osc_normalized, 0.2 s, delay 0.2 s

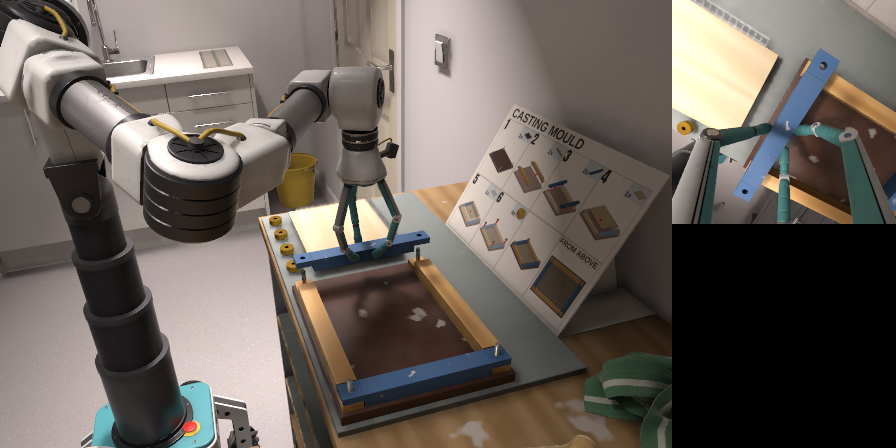R 487 -267 943, 0 1 -100, 0 -100 -1, 34, tips 0 -27 199, 18 12 199, -19 11 199. Base. Camera 236 -1099 1459, 21 86 -47, 96 -27 -6

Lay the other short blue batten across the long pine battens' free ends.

[0.000, -0.002, -0.037, 0.000, 0.000, 0.000, 0.79, 0.000, 0.000, 0.000, 0.000, 0.000, 0.000, 0.000, 0.000, 0.000, 0.000, 0.000, 0.000]
